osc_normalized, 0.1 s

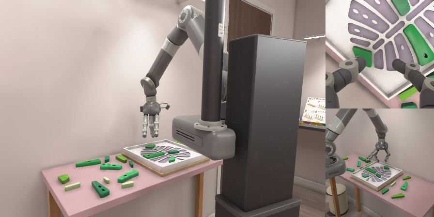R 566 74 982, -4 -7 -100, -88 48 0, 45, tips 0 -36 175, 30 126 156, 0 32 178, -30 127 155. Base. Camera -535 515 1259, 91 -41 -12, -41 -91 1

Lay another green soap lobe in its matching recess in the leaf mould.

[-0.053, 0.064, 0.035, -0.031, 0.012, 0.000, 0.40, 0.000, 0.000, 0.000, 0.000, 0.000, 0.000, 0.000, 0.000, 0.000, 0.000, 0.000, 0.000, 0.000, 0.000, 0.000]
